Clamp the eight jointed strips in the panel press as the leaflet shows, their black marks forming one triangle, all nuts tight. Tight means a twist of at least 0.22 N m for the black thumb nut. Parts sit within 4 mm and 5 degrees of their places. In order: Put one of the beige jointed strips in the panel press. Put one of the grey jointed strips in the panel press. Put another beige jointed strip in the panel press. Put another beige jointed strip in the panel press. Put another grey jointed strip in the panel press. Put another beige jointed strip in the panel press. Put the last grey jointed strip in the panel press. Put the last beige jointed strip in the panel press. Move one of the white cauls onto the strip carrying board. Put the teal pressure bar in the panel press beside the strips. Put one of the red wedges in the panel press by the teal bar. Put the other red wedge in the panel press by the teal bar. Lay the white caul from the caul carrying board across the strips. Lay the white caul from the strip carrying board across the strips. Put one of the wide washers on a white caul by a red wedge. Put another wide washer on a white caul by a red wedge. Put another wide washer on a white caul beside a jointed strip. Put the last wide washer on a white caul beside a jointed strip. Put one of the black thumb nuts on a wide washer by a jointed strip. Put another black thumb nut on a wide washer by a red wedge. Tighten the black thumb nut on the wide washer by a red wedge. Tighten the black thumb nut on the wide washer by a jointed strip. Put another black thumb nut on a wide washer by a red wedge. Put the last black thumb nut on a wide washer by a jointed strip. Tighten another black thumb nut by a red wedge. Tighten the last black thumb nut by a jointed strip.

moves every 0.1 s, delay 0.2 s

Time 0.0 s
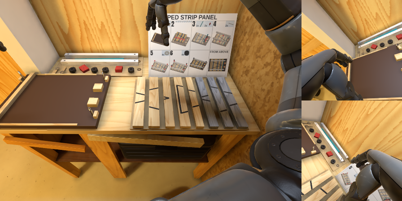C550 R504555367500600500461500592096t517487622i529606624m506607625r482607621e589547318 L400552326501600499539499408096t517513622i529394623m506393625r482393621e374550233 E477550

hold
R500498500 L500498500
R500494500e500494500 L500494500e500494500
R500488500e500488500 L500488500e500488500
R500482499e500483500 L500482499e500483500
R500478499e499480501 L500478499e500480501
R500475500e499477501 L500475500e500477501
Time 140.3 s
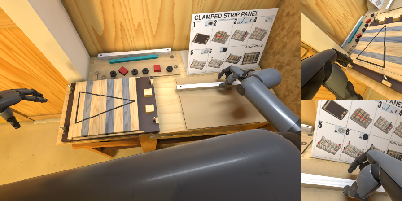C564 R588652354469595507522501597019t516522623i526571625m506544575r487540566e610592239 L388623299500600500456500410096t517513622i529394623m506393625r482393621e395592194 E488563

R500499500 L500503500
Re505501501 L500507500e500508500
R500499500e507505501 L500512500e500514500
Re506509500 L500514500e500516500
Re505510500 L500515500e500516500
Re505510500 L500517500e500517500
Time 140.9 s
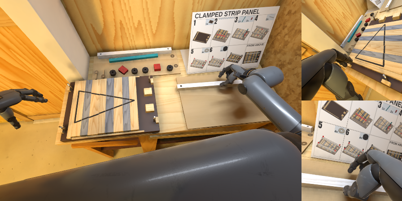C564 R588649354469595506522501597019t516522623i526571625m506544575r487540566e612590239 L388623299500600500456500410096t517513622i529394623m506393625r482393621e395592194 E488563

R500500500e504510500 L500516500e500516500
Re503508500 L500512500e500513500
L500508500e500509500
L500504500
hold
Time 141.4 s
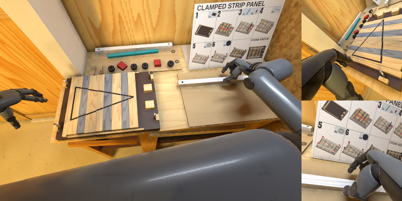C564 R588641354469595506522501597019t516522623i526571625m506544575r487540566e614587238 L388623299500600500456500410096t517513622i529394623m506393625r482393621e395592194 E488563

hold
hold
hold
Rt512505501i501510501m500500505r500500501
Rt538523494i503531498m500508527r500498513
Rt551543479i506555485m500548549r499522544
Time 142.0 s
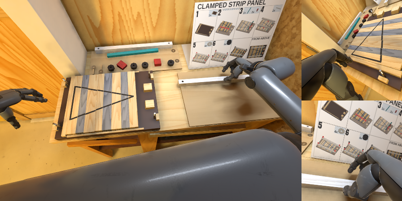C564 R588640354469595506522501598019t517522623i526571625m506544575r487540567e614586238 L388623299500600500456500410096t517513622i529394623m506393625r482393621e395592194 E488563

Rt540559463i506554477m500592533r495571548
Rt505562456i504538477m500595503r491601518
Rt490542469i502517487m500561481r493580490
Rt488519486i501506494m500522485
Rt493503500i500498502m500499501r499507494
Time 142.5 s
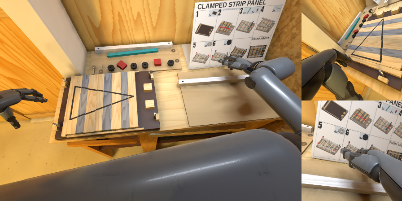C564 R588640354469595506522501598032t574581589i532633606m506626621r482603621e614586238 L388623299500600500456500410096t517513622i529394623m506393625r482393621e395592194 E488563

Rt495493509i499491508m500460518r502481512
Rt489486515i498479516m500409503r507426513
Rt481481516i498481514m500402458r508401476
Rt479486511i498481511m500437440r506425443
Rt485490504i499490505r502469449
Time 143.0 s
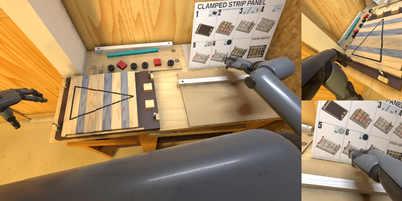C564 R588640354469595506522501598000t554591587i531625613m506579623r483591620e614586238 L388623299500600500456500410096t517513622i529394623m506393625r482393621e395592194 E488563

Rt493494501i499493503
Rt497496501m500501495r500500494
R498500500t499499499r500501495
R485501501t499499500m500500499
R469501501499500500500
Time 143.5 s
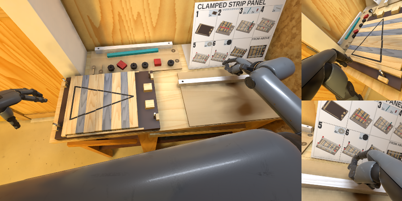C564 R588640354469595506522501598000t536577594i530610620m506540565r487537563e614586238 L388623299500600500456500410096t517513622i529394623m506393625r482393621e395592194 E488563

R453500502t500500501
R442501502
R437501502499500499500
R436500503
R436500503499500500500
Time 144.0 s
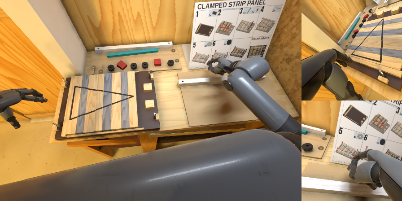C564 R566640354469595505522502597000t535577595i530610621m506540565r487538559e609594242 L388623299500600500456500410096t517513622i529394623m506393625r482393621e395592194 E488563

R436501502
R436501502499500500500e472520528
R436501503e470518530
R437501506
R438501510499500500500
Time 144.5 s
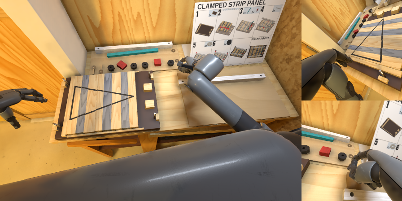C564 R535640356470595504523503597000t535577595i530610621m506540565r487538559e594608256 L388623299500600500456500410096t517513622i529394623m506393625r482393621e395592194 E488563

R440501518
R443501527499500499500
R448502535498500499500
R452502541e457489545
R455502544499500500500e458483544
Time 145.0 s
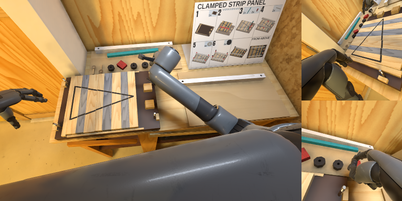C564 R498641366471596502523505597000t535577595i530610621m506540565r487538559e572614275 L388623299500600500456500410096t517513622i529394623m506393625r482393621e395592194 E488563

R458501544499500500500e457479540
R467503536e466479532
R476505526e480480525
R489504514e492487515
R499502505500501501500e499495506
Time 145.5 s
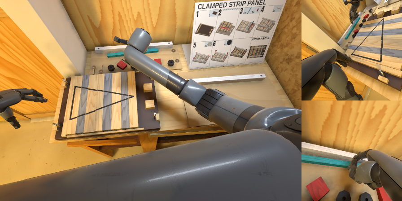C564 R476643386473596499523507597000t535577595i530610621m506540565r487538559e549605297 L389623299500600500456500410096t517513622i529394623m506393625r482393621e395592194 E488563

R503501501
hold
hold
hold
hold
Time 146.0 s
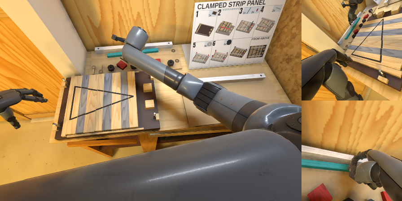C564 R474643389472596499523507597000t535577595i530610621m506540565r487538559e547601302 L388623299500600500456500410096t517513622i529394623m506393625r482393621e395592194 E488563

R501501500
hold
hold
hold
R500508502
R500515503
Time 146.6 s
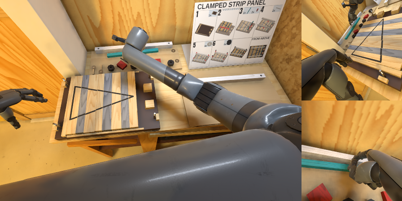C564 R474644389472596499524507597000t535577595i530610621m506540565r487538559e547601301 L388623299500600500456500410096t517513622i529394623m506393625r482393621e395592194 E488563

R500516503
R500514502
R501508501
R501503499
R501500496i500501500
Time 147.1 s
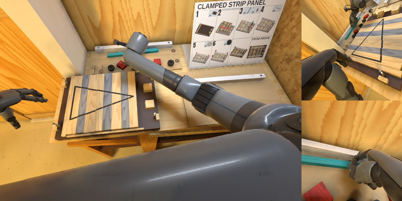C564 R474650390472596499524507597000t535577595i529609621m506540565r487538559e546602301 L388623299500600500456500410096t517513622i529394623m506393625r482393621e395592194 E488563

R501499492
R501499490
R501500490
R501501490
R501500491
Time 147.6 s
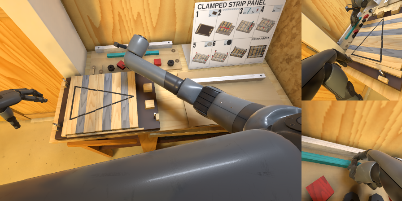C564 R475651387472596500524507597000t535577595i530611621m506540565r487538559e547603299 L388623299500600500456500410096t517513622i529394623m506393625r482393621e395592194 E488563

R501500494
hold
hold
hold
R499487501
R499476502500499499500
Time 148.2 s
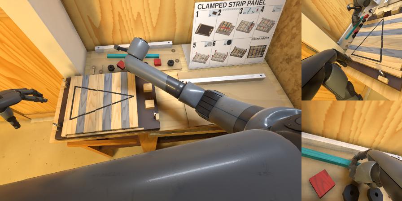C564 R475651384472596500524507597000t535577595i530610621m506540565r487538559e549605297 L388623299500600500456500410096t517513622i529394623m506393625r482393621e395592194 E488563

R500482502
R500494501500500500500
hold
R500500500
hold
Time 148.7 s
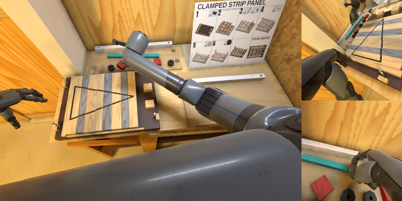C564 R475644385473596499523507597000t535577595i530610621m506540565r487538559e549604299 L388623299500600500456500410096t517513622i529394623m506393625r482393621e395592194 E488563

Rt500493508i500499501m500500501
Rt497473523i500498502m500501503r500500501
Rt490438530i499496502m500501505r500501504
Rt485428521i499495502m500503508r500502506
Rt485439507m500502506r500502506
Rt490462497m500502505r500502504
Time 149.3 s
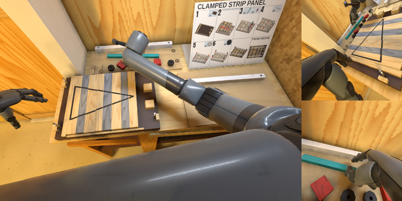C564 R475644385472596500523507597000t534563610i529610622m506541566r487538560e549604298 L388623299500600500456500410096t517513622i529394623m506393625r482393621e395592194 E488563

Rt495481496
hold
Rm500501501
hold
hold
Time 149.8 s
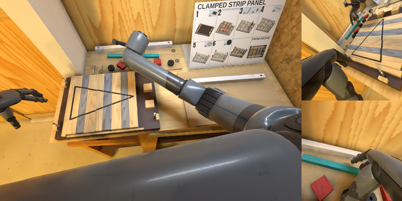C564 R475644385472596499523507597070t517488622i529605624m506543575r487540567e549604298 L388623299500600500456500410096t517513622i529394623m506393625r482393621e395592194 E488563

R499496505500501496500t499503501i499491501
R498492511501503492500t500509502i499486502e488487515
R496491517501505487500t500511502i499485501e482476524
R496494520500506484500t500511501i499487500e474471525
R497497519500505486500t500511500i499489500
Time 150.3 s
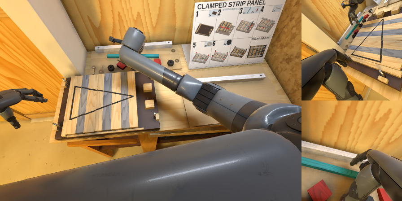C564 R475642388480598501527504596060t517493624i528594625m506544575r487540567e546601301 L388623299500600500456500410096t517513622i529394623m506393625r482393621e395592194 E488563

R498501513500504490500t500509500i499488500
R500501506501502495500t500510499i499488500
Rt500510500i499488500
Rt500509500i500495500
Rt500510500i500495500
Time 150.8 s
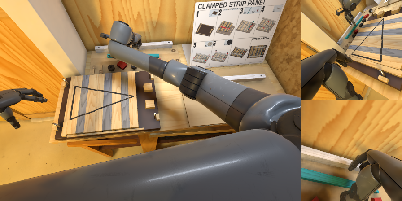C564 R475642395499600502533498594035t517509624i526575625m506544575r487540567e535590309 L389623299500600500456500410096t517513622i529394623m506393625r482393621e395592194 E488563

Rt500508500
Rt500505500i500499500
Rt500506499i499491498m500500498r500500499
Rt500502500i500499500m500500499r500500499
R500500500t500505499i500496499
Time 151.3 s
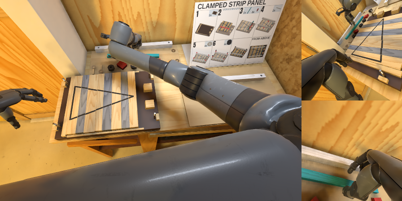C564 R475642395499600502533498594020t517520624i526569625m506544575r487540567e535591309 L388623299500600500456500410096t517513622i529394623m506393625r482393621e395592194 E488563

Rt499501500i500504501m500500501r500500501
Rr500500501
hold
hold
hold
hold
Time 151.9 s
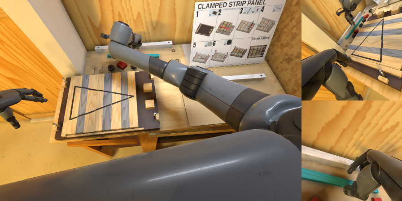C564 R474642395499600502533498594016t516524623i525568625m506544575r487540567e534591309 L388623299500600500456500410096t517513622i529394623m506393625r482393621e395592194 E488563

hold
R500499499
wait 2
R500501500
R500508500
R499515500
R499518500
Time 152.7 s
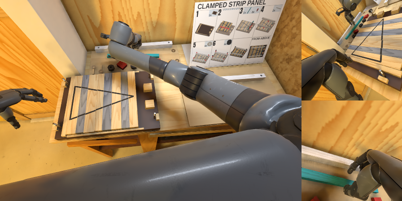C564 R474642395499600502533498594016t516524623i525568625m506544575r487540567e534591309 L388623299500600500456500410096t517513622i529394623m506393625r482393621e395592194 E488563

R500517499
R500510499
R500503500t501503500i500496500
Rt500505500i499494500
hold
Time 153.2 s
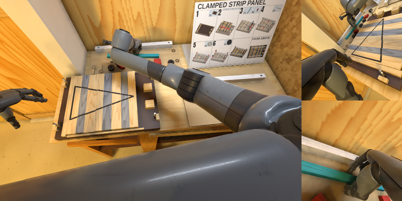C564 R474649394499600502533498594016t516524623i525568625m506544575r487540567e532591308 L388623299500600500456500410096t517513622i529394623m506393625r482393621e395592194 E488563

Rt500504500i499494499
Rt500503500i499494499
Rt500503500i500499500
Rt501508498i499492497m500500499r500500499
Rt502517495i499483493m500500497r500500497
R500497499t503524491i498475489
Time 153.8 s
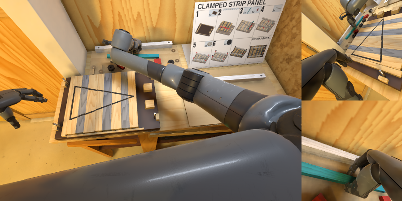C564 R474649395499600502533498594008t516529624i525561625m506544575r487540567e532591308 L388623299500600500456500410096t517513622i529394623m506393625r482393621e395592194 E488563

R500483499500499500500m500500497r500500497
R501469497500496500500t505524491i498476489m500500497r500500497
R503471489500486500500m500500497r500500497
R505481480500475500500m500500497r500500497e544512498
R507491475500470500500
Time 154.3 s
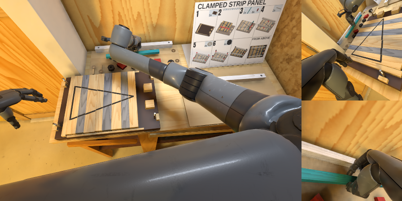C564 R474645394499600502532498595004t514531623i525560624m506544571r487540564e535592308 L388623299500600500456500410096t517513622i529394623m506393625r482393621e395592194 E488563

R507496474500469500500m500500497r500500497
R506499475500469500500
R506499473500469501500
R507498468500469501500t507523492m500500497r500501498
R509497463500469502500e544496490
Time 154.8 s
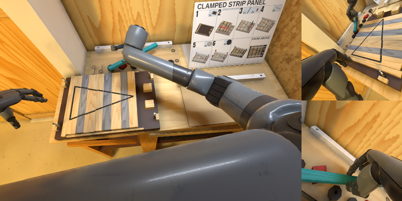C564 R477637383498600502485497599004t514532623i525560624m506544567r487541559e558598305 L388623299500600500456500410096t517513622i529394623m506393625r482393621e395592194 E488563

R511497457501469504500e546493487
R513497452501469505500t508523491m500501499r500502499e547490483
R513497448501470507500e547487481
R514497445501470509500e547482480
R515497444501471512500e546476479
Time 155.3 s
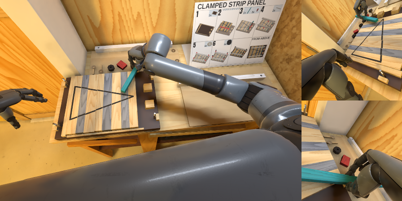C564 R481636363493600502433493574004t514532623i525560624m506544564r487542557e582596298 L388623299500600500456500410096t517513622i529394623m506393625r482393621e395592194 E488563

R514498447501474514500e542471482
R512504458500481512500
R508509472499487509500
R503507487499493505500
hold
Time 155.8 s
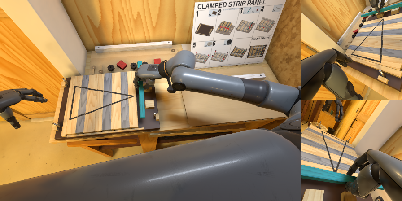C564 R489635332472596497408474529005t515531623i525560624m506545563r486543556e604584288 L388623299500600500456500410096t517513622i529394623m506393625r482393621e395592194 E488563

R500501500
R500500500499500500500
hold
hold
R500509498499503500500
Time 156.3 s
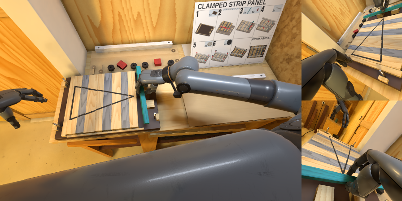C564 R490637328468594495408470524005t515531623i525560624m506545563r486543556e606581287 L388623299500600500456500410096t517513622i529394623m506393625r482393621e395592194 E488563

R500517497499505499500
R500518497500504499500
R500514499t505518494i498481492
R500508500t502506499i500493498
Rt500499500i500501500
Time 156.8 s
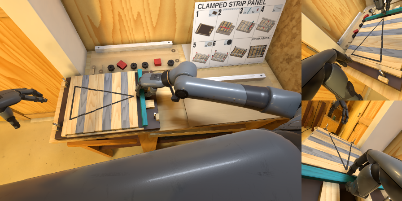C564 R490641328468595495409471528005t515531623i525560624m506545563r486543556e605586284 L388623299500600500456500410096t517513622i529394623m506393625r482393621e395592194 E488563

Rt500499500i500501500
Rt500499500i500502500
Rt500498500i500502500
Rt500497500i500503500
Rt501498500i500503500m500499504r500499503
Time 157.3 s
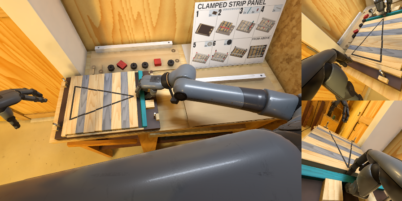C564 R489644328468595495409471529009t515529623i525562625m506545563r486543556e605587284 L388623299500600500456500410096t517513622i529394623m506393625r482393621e395592194 E488563

Ri500503500m500500506r500499505
Rm500500506r500499505
Rt501499500m500500506r500499505
Rm500499505r500499505
Rm500499504r500499504
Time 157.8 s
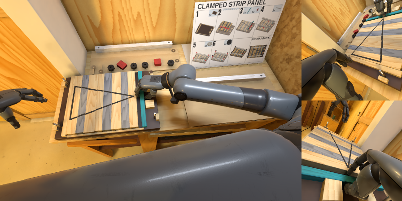C564 R489644328468595496409471529012t516527623i525566625m506545569r487542560e605587284 L388623299500600500456500410096t517513622i529394623m506393625r482393621e395592194 E488563

R495499500m500500503r500499503
R489498501
R487498501m500500501
R488499500i500505501
R492500499i501510502
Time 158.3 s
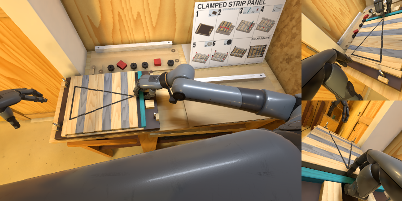C564 R488644328468595496409471529012t517526623i525564624m506544574r487541566e603588285 L388622299500600500456500410096t517513622i529394623m506393625r482393621e395592194 E488563

Ri501513504
Ri501516504 L498501499
R496501498i501518505
R495500498i502520504
R498492500i500505501 L499500500
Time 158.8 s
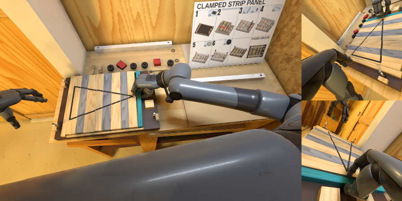C564 R485643328468595496409471529009t516525623i524557622m506544575r487540566e601590285 L388622299500600500456500410096t517513622i529394623m506393625r482393621e394592194 E488563

R503483501i500496499 L501499501
R504479500t501502500i500492499
R503481500
R501488500
hold
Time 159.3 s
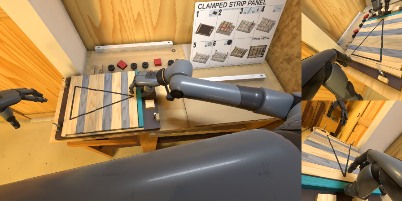C564 R485637328468595496409471529015t517525623i526570625m506544575r487540566e603588286 L389622299500600500456500410096t517513622i529394623m506393625r482393621e395592194 E488563

hold
hold
L500500500
hold
R500501500 L500499500
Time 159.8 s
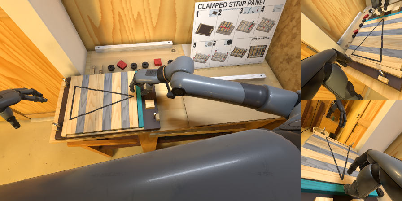C564 R485634328468595496409471529013t517526623i525567625m506544575r487540566e603587286 L389622299500600500456500410096t517513622i529394623m506393625r482393621e395592194 E488563

Re499498499 L500495500e500495500
Re498494498 L500491500e500490500
Re497491497 L500487500e501486500
Re497490497 L500484499e501484500
Re497488498 L500483499e500482499
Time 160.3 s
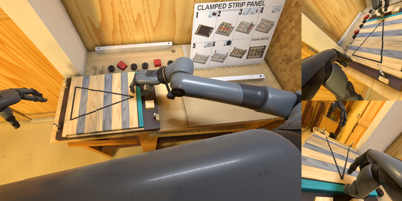C564 R485637328468595496409471529013t517526623i525567625m506544575r487540566e603587286 L388622299500600500456500410096t517513622i529394623m506393625r482393621e395592194 E488563

R501501500e497488498 L500484500e500482500
Re497490498 L500485500e500484500
R500500500e497492498 L500487500e500488500
Re498495499 L500491500e500492500
hold
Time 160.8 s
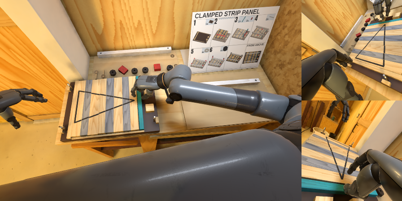C564 R486646328468595495409471529013t517526623i525567625m506544575r487540566e601591285 L388623299500600500456500410096t517513622i529394623m506393625r482393621e395592194 E488563

hold
hold
hold
hold
R507501515500498500500t500494500i501506500
R514502532502496499500t500489500i501510500
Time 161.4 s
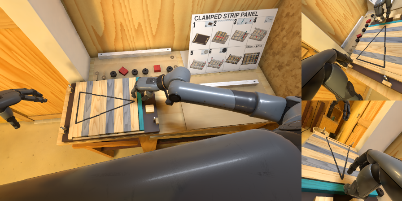C564 R485648328468595496409471529013t517526623i525567625m506544575r487540566e601591284 L388623299500600500456500410096t517513622i529394623m506393625r482393621e395592194 E488563

R520503547505495498500
R524504556508495497500
R526503558513495495500
R525503555519496493500
R522504549524499492500
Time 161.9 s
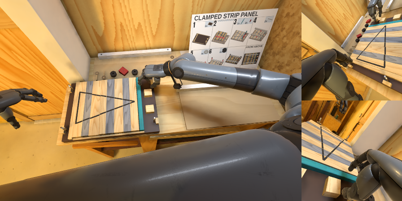C564 R493650346471596500406471520028t517516623i526577625m506544575r487540566e600581296 L388623299500600500456500410096t517513622i529394623m506393625r482393621e395592194 E488563

R519504542528501491500
R515504534529502491500
R512505527528502493500
R509508520523502495500
R506511513517501496500
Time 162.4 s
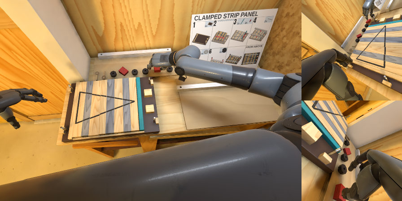C564 R506652375486588546402481507029t517515623i526577625m506544575r487540566e597583297 L388623299500600500456500410096t517513622i529394623m506393625r482393621e395592194 E488563

R503508506509501497500
R501503501503501499500
hold
hold
hold
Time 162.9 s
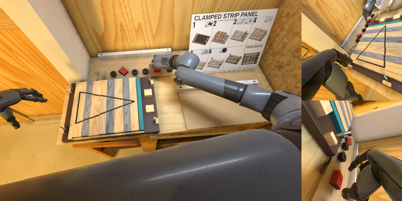C564 R508655381491577563401485505029t517515623i526577625m506544575r487540566e594594290 L388623299500600500456500410096t517513622i529394623m506393625r482393621e395592194 E488563

hold
R500508500
R500516501
R499519501
R500517501501500500500
R500510500
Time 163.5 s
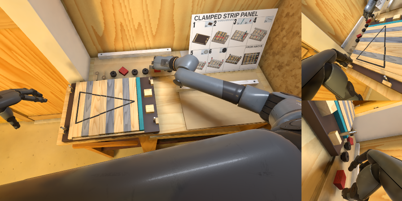C564 R508658381491577563401484505029t517515623i526577625m506544575r487540566e593595290 L388623299500600500456500410096t517513622i529394623m506393625r482393621e395592194 E488563

Rt500503501i500497500
Rt500506501i500494500
Rt500505500
R500501500t500505500i499494500
Rt500505500i499494500
